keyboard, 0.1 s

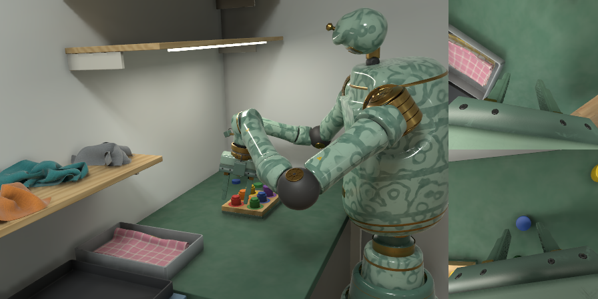R 30 523 1761, -26 96 7, 27 1 96, 51. L 8 428 1180, -21 98 2, 97 21 -12, 51. Base. Camera 579, -1 24 97, 100 5 0

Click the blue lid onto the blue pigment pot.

R> a1 f7
